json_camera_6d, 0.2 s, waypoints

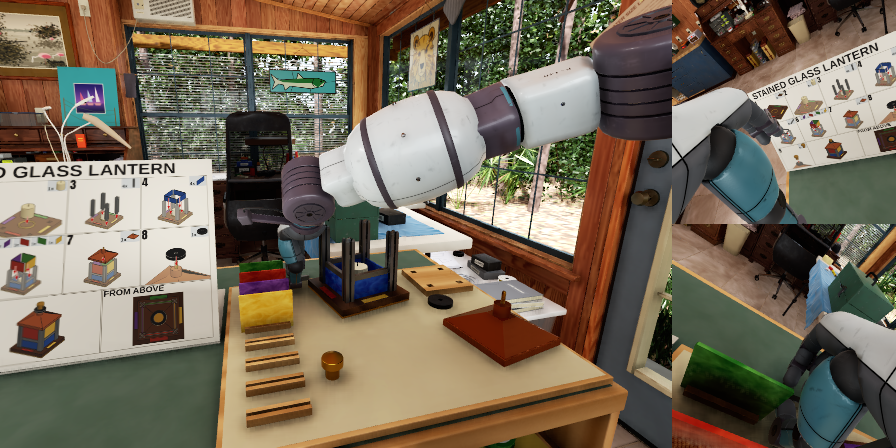R -88 117 724, -1 94 35, -17 -35 92, 6, tips 24 39 133, 26 77 135, 9 54 93. L -364 -102 242, 0 97 26, 57 21 -79, 119, tips 22 14 152, 30 -130 154, 6 -130 154. Base. Camera 311, 0 -97 -26
{"right": {"position": [-0.088, 0.117, 0.724], "rotation": [-0.985, 0.048, -0.165, -0.172, -0.350, 0.921], "gripper": 0.006, "thumb": [0.024, 0.039, 0.133], "index": [0.026, 0.077, 0.135], "middle": [0.009, 0.054, 0.093]}, "left": {"position": [-0.364, -0.102, 0.242], "rotation": [0.821, -0.149, 0.551, 0.571, 0.210, -0.794], "gripper": 0.119, "thumb": [0.022, 0.014, 0.152], "index": [0.030, -0.130, 0.154], "middle": [0.006, -0.130, 0.154]}, "base": [0.000, 0.000, 0.000]}

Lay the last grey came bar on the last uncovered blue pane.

{"right": {"position": [-0.088, 0.119, 0.724], "rotation": [-0.985, 0.049, -0.166, -0.172, -0.350, 0.921], "gripper": 0.000, "thumb": [0.024, 0.044, 0.133], "index": [0.027, 0.069, 0.135], "middle": [0.009, 0.055, 0.093]}, "left": {"position": [-0.364, -0.102, 0.242], "rotation": [0.821, -0.149, 0.551, 0.571, 0.210, -0.794], "gripper": 0.119, "thumb": [0.022, 0.014, 0.152], "index": [0.030, -0.130, 0.154], "middle": [0.006, -0.130, 0.154]}, "base": [0.000, 0.000, 0.001]}
